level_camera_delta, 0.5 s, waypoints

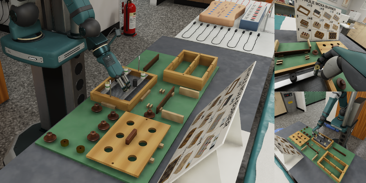R -29 577 965, 36 91 22, 35 9 -93, 10, tips 14 34 124, 25 59 126, 6 59 125. Base. Camera 664, 2 53 85, 100 -3 0

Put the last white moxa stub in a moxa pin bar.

R500507500500500500490t501505499i499496499m500499500 B500500500
